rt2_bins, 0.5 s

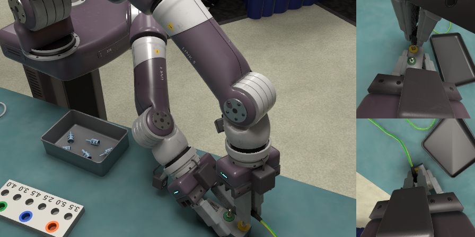R 609 -295 78, 18 -9 -98, -44 -90 0, 13. L 579 -298 28, 80 -10 -59, -13 -99 -1, 40. Camera 703 -686 638, -39 64 -67, 85 52 0

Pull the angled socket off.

0 129 127 127 128 128 128 255 128 127 140 127 129 129 120
